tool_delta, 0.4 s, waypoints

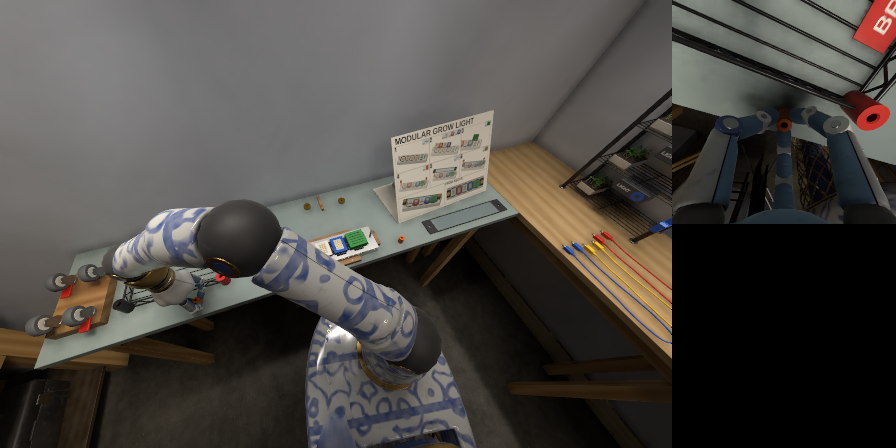R -400 645 194, 0 100 1, 99 0 16, 15, tips 0 -15 147, 14 8 147, -14 8 146. Base. Camera 673, 0 81 58, 100 0 0

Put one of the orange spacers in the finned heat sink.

R519558464500500495485t500509496i489494494m511494494 B500500500
